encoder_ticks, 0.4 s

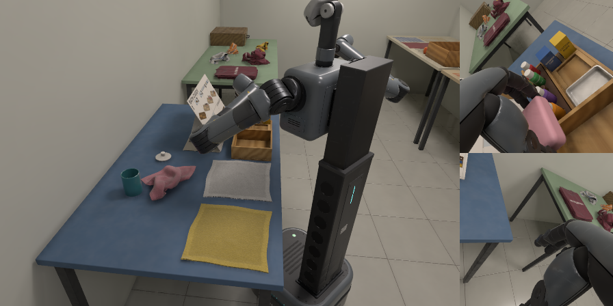R joints -36 57 53 136 76 -81 11, 370 -481 265, 0 0 -100, 100 0 0, 96, tips 17 -13 122, 29 106 123, 6 107 125, -18 107 121. L joints 32 50 -49 141 37 -77 30, 434 30 161, 8 7 -99, -66 75 0, 69, tips 16 -4 124, 27 -89 125, 6 -89 124, -14 -43 56. Torso joints 659. Base. Camera -573 985 789, 65 -56 -52, -65 -76 -1
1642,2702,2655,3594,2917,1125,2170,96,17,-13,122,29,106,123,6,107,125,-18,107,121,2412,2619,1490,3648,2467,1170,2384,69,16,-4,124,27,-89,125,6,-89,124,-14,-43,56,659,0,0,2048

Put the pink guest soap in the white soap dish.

1643,2705,2652,3595,2916,1125,2174,96,17,-13,122,29,106,124,6,107,125,-18,107,121,2410,2620,1491,3650,2463,1167,2389,54,17,-22,123,27,-80,125,6,-79,123,-13,-43,56,659,0,0,2029
